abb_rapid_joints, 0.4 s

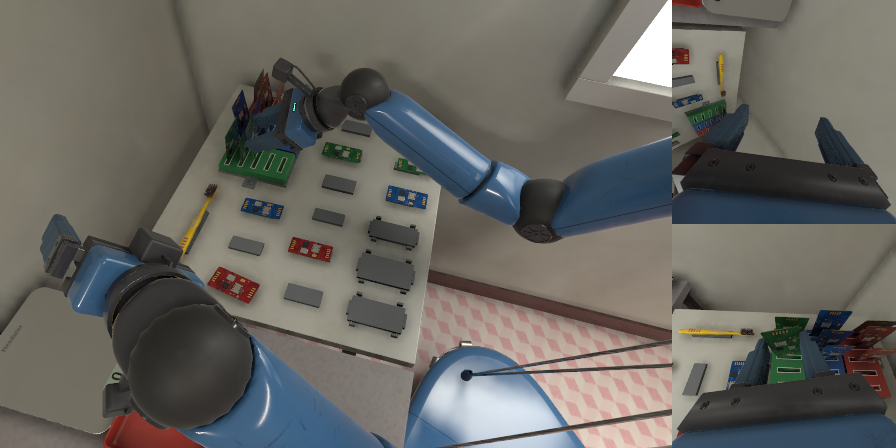R joints -5 25 86 13 -59 152, 744 -115 110, 76 26 -59, 44 -88 18, 43. L joints 7 20 121 19 -83 -69, 653 217 266, 85 -21 -48, 53 44 73, 94. Torso joints 561. Base. Camera 363 282 653, 25 -48 -84, -84 -54 6
T_ROB_R: MoveAbsJ [-5.0,24.9,86.3,12.9,-59.2,152.4], vmax, fine, tool0;
T_ROB_R: g_MoveTo 43.0;
T_ROB_L: MoveAbsJ [7.3,20.4,121.4,18.7,-82.8,-69.4], vmax, fine, tool0;
T_ROB_L: g_MoveTo 93.6;
Set_torso [561.2];
Set_base [0.0,0.0,0.0];

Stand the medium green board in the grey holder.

T_ROB_R: MoveAbsJ [-3.8,24.6,83.1,14.6,-54.4,162.6], vmax, fine, tool0;
T_ROB_R: g_MoveTo 35.2;
Set_base [-0.1,0.0,0.0];
